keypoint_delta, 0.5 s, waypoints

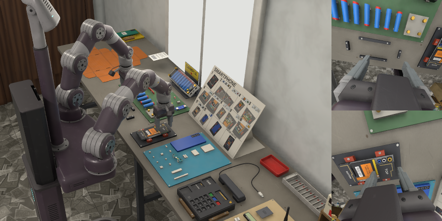R -6 1312 1731, 0 100 0, 88 0 47, 60. L -199 1220 1922, 0 100 0, 46 0 -89, 94. Base. Camera 1354, 0 58 82, 100 0 0

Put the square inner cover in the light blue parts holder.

R499513501 L500500500 B500500500
